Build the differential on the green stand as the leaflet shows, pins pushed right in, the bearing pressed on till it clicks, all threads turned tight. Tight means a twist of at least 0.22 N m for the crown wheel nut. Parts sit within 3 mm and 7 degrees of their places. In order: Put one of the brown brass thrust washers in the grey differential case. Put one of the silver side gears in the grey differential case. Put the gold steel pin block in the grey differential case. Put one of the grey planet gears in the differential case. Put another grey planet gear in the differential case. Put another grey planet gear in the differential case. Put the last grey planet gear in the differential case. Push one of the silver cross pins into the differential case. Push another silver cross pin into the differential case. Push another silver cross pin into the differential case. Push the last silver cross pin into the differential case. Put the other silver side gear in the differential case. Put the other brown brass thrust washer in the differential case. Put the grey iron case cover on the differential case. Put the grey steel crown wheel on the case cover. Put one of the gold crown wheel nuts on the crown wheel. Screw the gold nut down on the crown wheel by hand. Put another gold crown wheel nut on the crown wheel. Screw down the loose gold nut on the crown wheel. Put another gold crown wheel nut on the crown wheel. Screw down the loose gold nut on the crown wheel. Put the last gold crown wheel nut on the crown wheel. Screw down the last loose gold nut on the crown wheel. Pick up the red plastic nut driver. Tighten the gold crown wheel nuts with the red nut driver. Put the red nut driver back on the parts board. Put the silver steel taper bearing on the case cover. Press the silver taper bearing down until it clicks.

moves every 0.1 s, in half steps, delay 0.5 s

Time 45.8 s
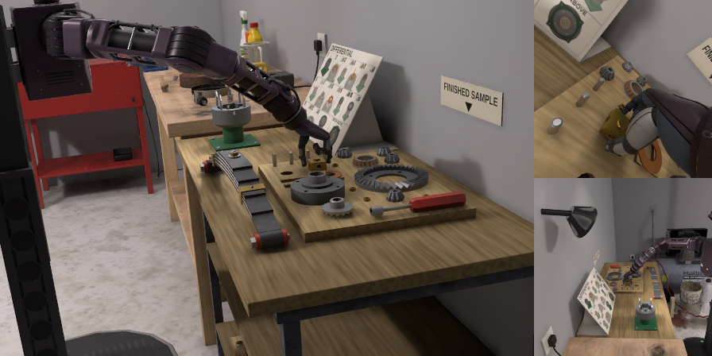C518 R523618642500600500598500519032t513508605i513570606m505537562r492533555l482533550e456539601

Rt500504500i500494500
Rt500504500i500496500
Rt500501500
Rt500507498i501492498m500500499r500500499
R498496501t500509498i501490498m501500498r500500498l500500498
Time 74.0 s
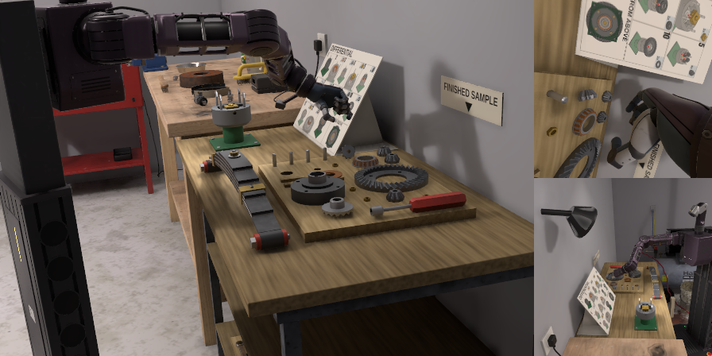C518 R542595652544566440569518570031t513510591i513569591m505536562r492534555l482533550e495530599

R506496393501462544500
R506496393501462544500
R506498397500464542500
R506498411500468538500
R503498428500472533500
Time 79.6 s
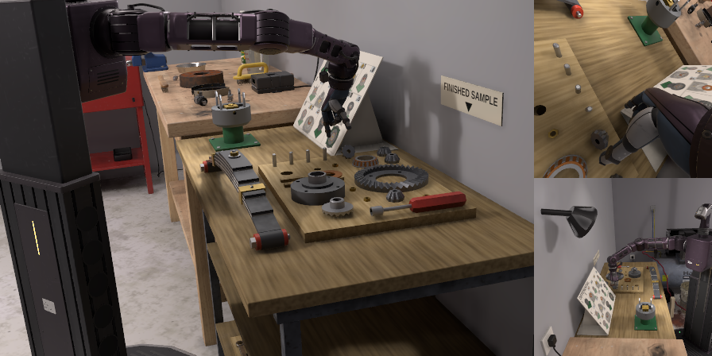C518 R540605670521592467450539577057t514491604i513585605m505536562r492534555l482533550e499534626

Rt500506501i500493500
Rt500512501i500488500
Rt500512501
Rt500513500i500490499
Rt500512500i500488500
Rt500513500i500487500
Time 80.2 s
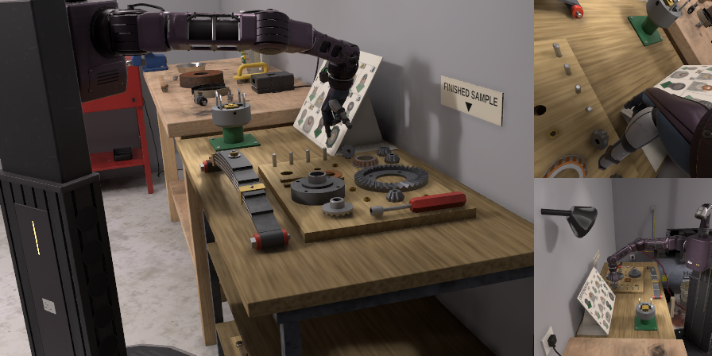C518 R540605670521592467450539577058t513490604i513585605m505536562r492534555l482533550e499534626

Rt500512500i500490500
Rt500510500i500496500
Rt500499500i500498500
Rt500505499i500491498m500500498r500500499l500500499
Rt500501500i500498500m500501500r500500501l500500501
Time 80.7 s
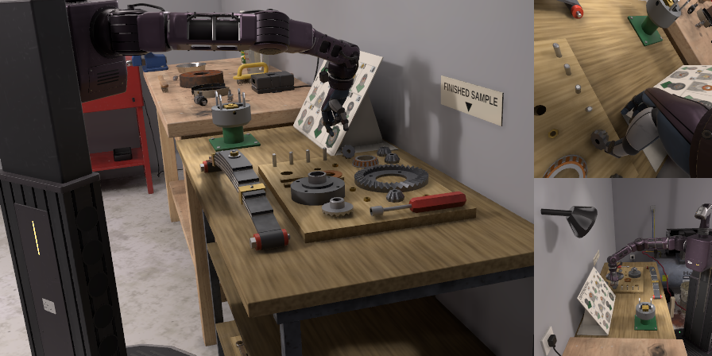C518 R540605670521592467450539577028t513510604i513565605m505536562r492534555l482533550e499534626

Rt501510499i501493499m500500499r500500499l500500499
R499500498500502500500t500499500i500503501m500500501r500500501l500500501
R503506496500512500500t500506499i500495499r500500499l501500500
R507514492499524498500t499498501i499504501r500500501l500500501
R513520489499534498500
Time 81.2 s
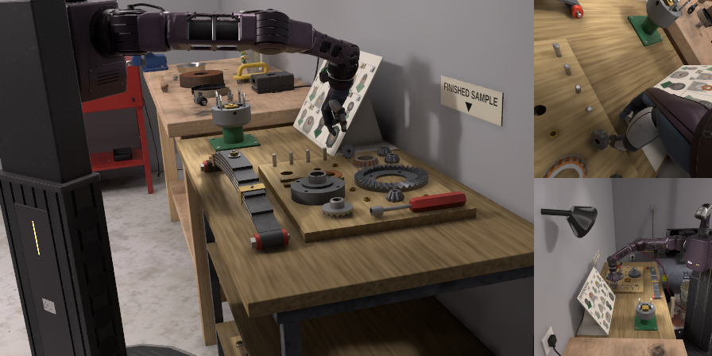C518 R540605670521592467450539577015t513518604i513556604m505536561r492534555l482533549e499534626

R515524486500538500500
R516526488500536500500
R514526487499530498500
R507524488499520498500
R503524488
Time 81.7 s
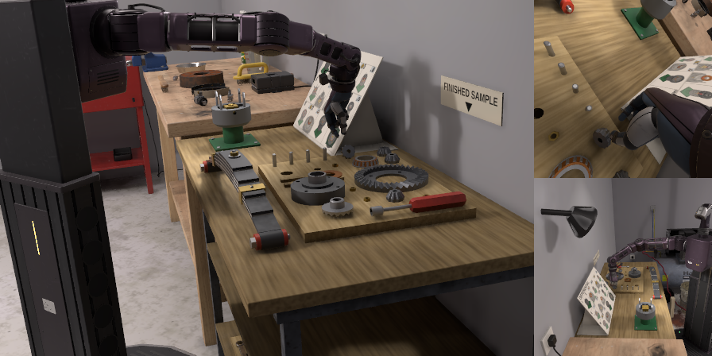C518 R541607669518592465459539582012t513522604i513556605m505536562r492534555l482533550e499535626

R501522488
R498520492t500508500i500494500
R497512495
Ri500494500
Rt500507500i500494500
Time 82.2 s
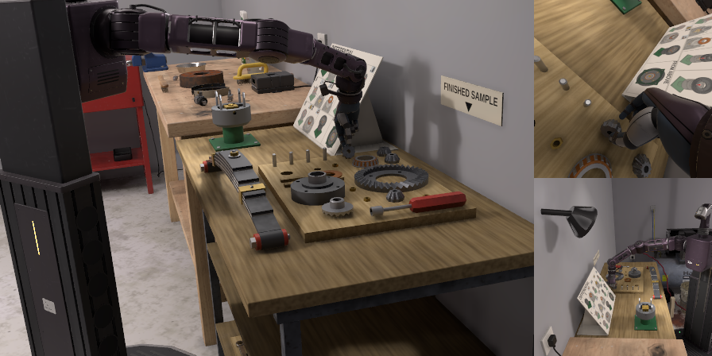C518 R545615665508592461482540590015t512520605i513559606m505536562r492534556l482533550e498540627

Rt500506500
Rt500504498i500495498
Rt501510496i502489496m500500499r500500498l501500499
Rt502517493i503482493m500500497l501500498
R497494499t502518493i503483493r500500497
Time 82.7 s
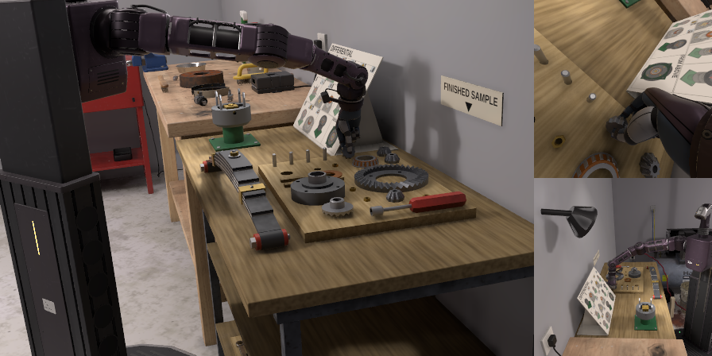C518 R545618664508592461481540590005t513527605i513554606m505536562r492534556l482533550e498542627

R496480500m500500497l500500498
R496466502t501514495i502486495m500500497r500500498l500500498e502472490
R496456502t501509497i501492497r500500498
R496452502502502499500t501508498i501492498m500500497r500500498l501500498
R494448501t501510497i501491497r500500498
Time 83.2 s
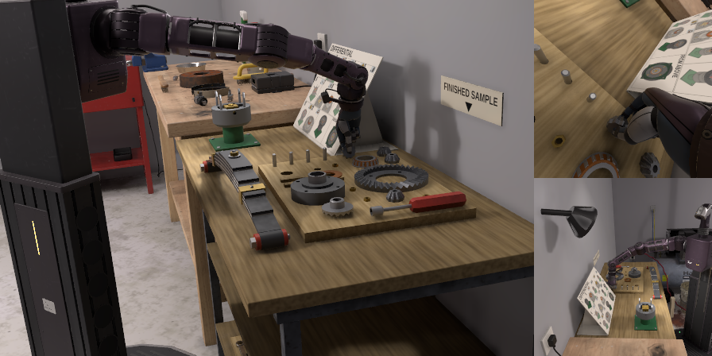C518 R545618664508592461481540590001t513530604i513550605m505536560r492534554l482533549e498542627

R494440501500502500500t502512496i502488496m500500497r500500498l500500498
R492422506500504500500t502514495i503486495r500500498l500500498
R488408512502508499500t502515494i503485494m500500498r500500498
R477402522504514498500t502517493i503483493m500501498r500501498l500501499
R465410534507522497500t502516494l500501499
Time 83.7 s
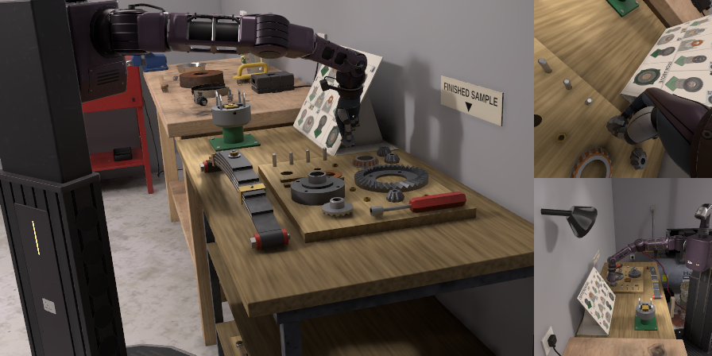C518 R545607664508592462482539590002t512530604i513551605m505537556r492534551l483533546e499535623

R451436555511534495500e495464476
R437466572513546494500r500501499l500501499
R430486580514552493500
R430496580514552493500
R436498571515546495500
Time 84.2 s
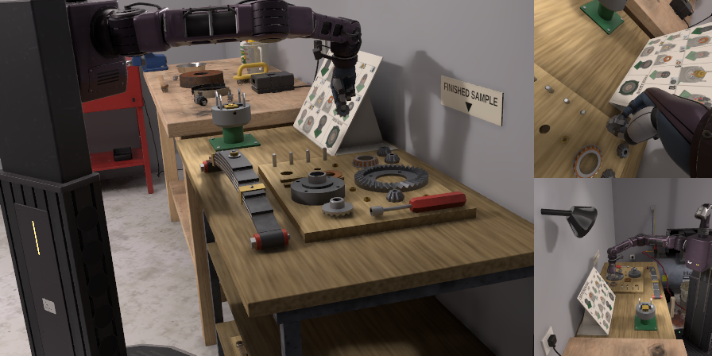C518 R542588668506593463489537592000t513531604i515550605m505537553r492534548l482534544e499527617

R446498559513538496500
R461498543510528497500
R475498527505518497500
R486498513504510498500
Rt503516494r499501499
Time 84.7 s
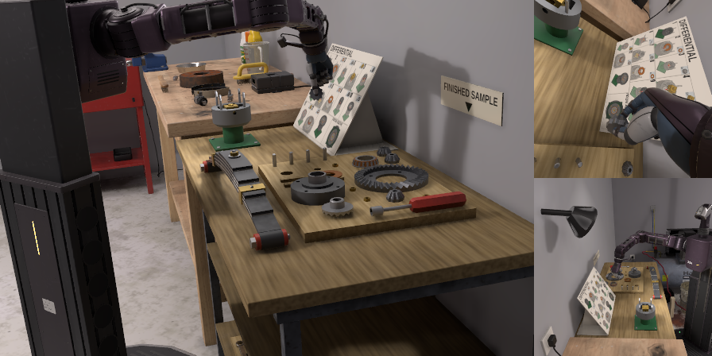C518 R526582686500596473529526592001t513531604i515550605m505538553r492535547l482535543e498521615

hold
hold
hold
hold
B499503499
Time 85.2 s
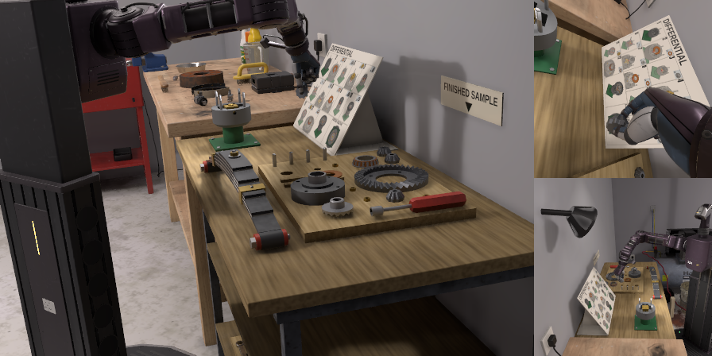C518 R519582695498598479546520586001t513531604i515550605m505538553r492535547l482535543e498520619

B495510497
R496498500 B490521493
Rt504516494 B485531489
B480541486
B477549484
B474555482
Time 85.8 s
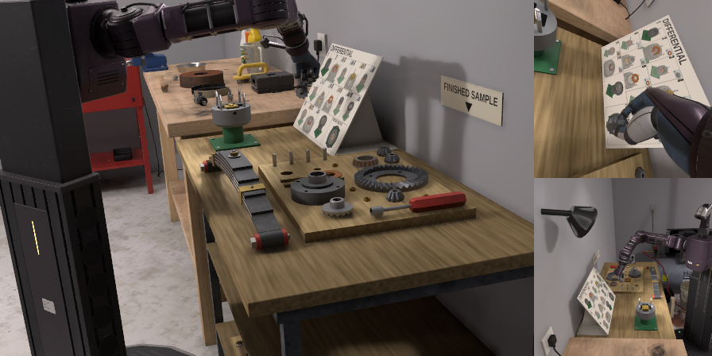C518 R519582695497598479546520586001t513531604i515550605m505538553r491536547l482535543e498520619

B472559480
B470563478
B471564478
B472562479
B473559480
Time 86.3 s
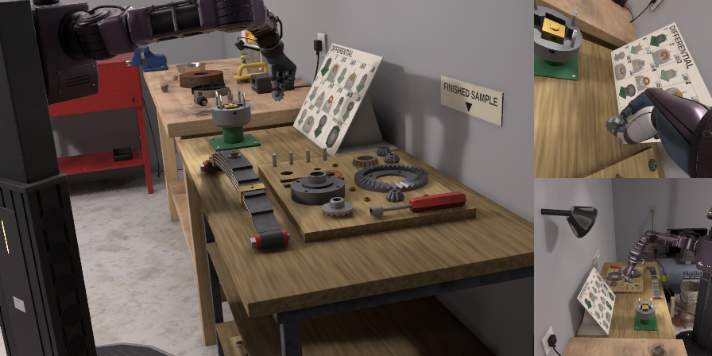C518 R497581692496598480551519584001t514531604i515550605m505538553r491536547l482535543e472520618

B474554482
B477547484
B481540487
B486530490
B491520493
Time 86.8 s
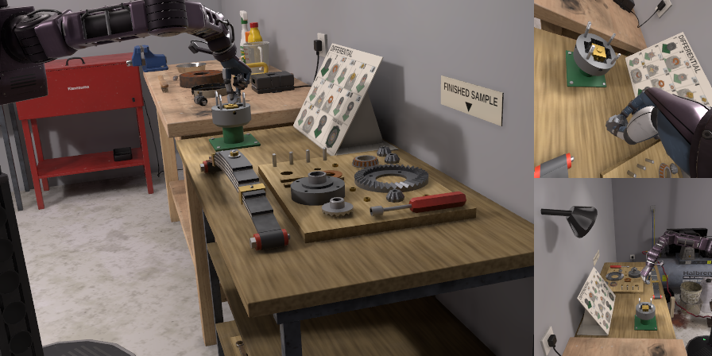C518 R466581691495598480557519580001t514531604i515550605m505538553r491536547l482535543e436520618

B495509496
hold
hold
hold
hold
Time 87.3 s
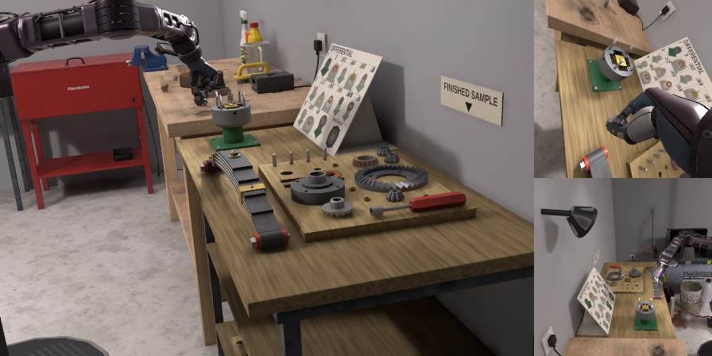C518 R448581691494598480561519577001t514531604i515550605m505538553r491536547l482535543e415520619

hold
hold
hold
R500484509500504500500
R502470519502508499500
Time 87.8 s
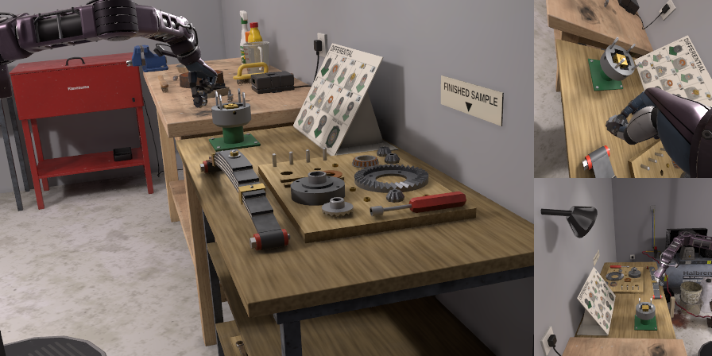C518 R448582690494598480561520577001t514531604i515550605m505538553r491536547l482535543e414520619

R507460541505516496500
R512464563506524495500
R516476583508532494500
R519490595509538491500
R520496601509540491500e500494602
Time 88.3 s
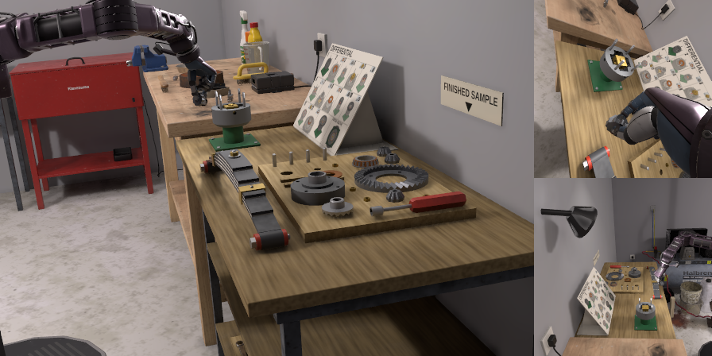C518 R449579692493598481563519575001t514531604i515550605m505538553r491536547l482535543e414519621

R521500603511540490500e494498612
R521498603511540490500e485506612
R519502600511538490500e478514615
R514516584509532491500
R510530566508526494500
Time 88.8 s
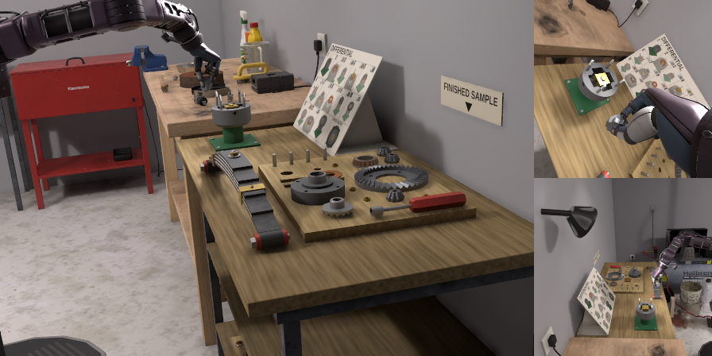C518 R453574713494599489583511555001t515531604i515550605m505538553r491536547l482535543e416516641

R507534543506518495500
R505528524503512496500
R503516510
hold
hold
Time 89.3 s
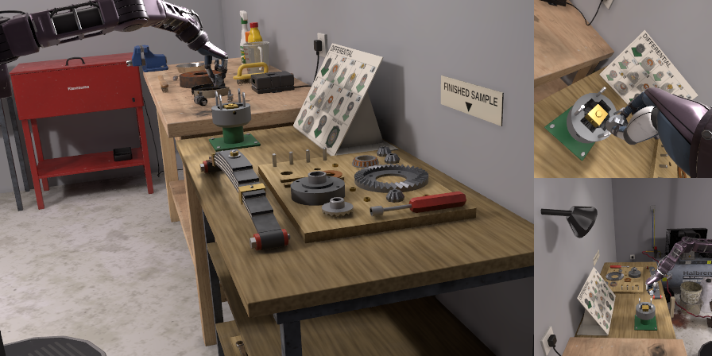C518 R458578737498600498596502528001t515531604i515550605m505538553r491536547l482535543e410521668

R496498500
hold
hold
hold
hold
R495514498
